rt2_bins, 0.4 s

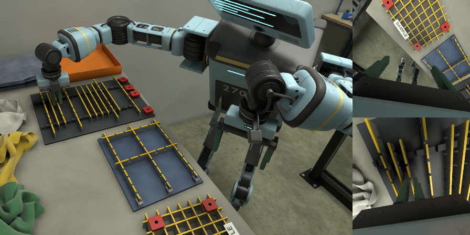R 401 -698 45, 0 -1 -100, -82 57 -1, 13. L 540 59 257, 0 0 -100, 0 -100 0, 110. Base. Camera 1065 76 730, -74 -28 -61, -42 90 10

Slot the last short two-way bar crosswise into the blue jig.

0 128 128 122 128 128 128 224 128 128 128 128 128 128 0 128 128 128
